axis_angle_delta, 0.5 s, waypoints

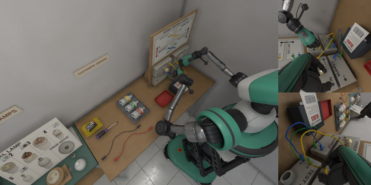R 655 -57 175, 71 6 -70, -32 92 -24, 7, tips 15 29 124, 16 59 124, 6 43 74, -10 40 66, -21 39 60. L 497 134 237, 59 39 -71, -49 87 7, 13, tips 14 -27 124, 15 -67 125, 6 -44 74, -10 -40 66, -22 -39 60. Base. Camera -30 591 1053, 52 -18 -84, -38 -92 -4

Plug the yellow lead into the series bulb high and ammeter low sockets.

right position: 0.7 -0.1 0.2; rotation: 0.32 -0.85 -0.41 0.8; gripper: 1.4; thumb: 0.0 0.0 0.0; index: -0.4 1.4 0.3; middle: 0.0 0.0 -0.1; ring: 0.0 0.0 0.0; little: 0.0 0.0 0.0
left position: 0.2 0.1 -0.1; rotation: -0.37 0.93 -0.01 0.1; gripper: 1.4; thumb: 0.0 0.0 0.0; index: 0.0 0.0 0.0; middle: 0.0 0.0 0.0; ring: 0.0 0.0 0.0; little: 0.1 0.0 0.0
base: 0.0 0.0 0.0
